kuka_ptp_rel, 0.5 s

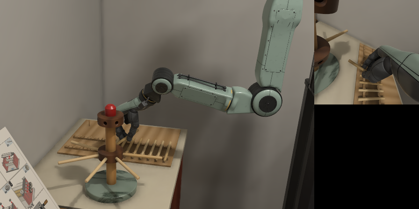R joints -10 -5 110 -19 -72 31, 545 35 113, 2 0 -100, 94 -35 2, 5, tips 19 45 148, 30 69 150, 8 68 149, -14 51 68. Torso joints 783. Camera 246 1213 712, 15 -92 -36, -98 -17 3

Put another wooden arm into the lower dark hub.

PTP_REL {A1 -16.96, A2 -2.81, A3 5.43, A4 -13.87, A5 -11.89, A6 23.15}
GRIP(0.0)
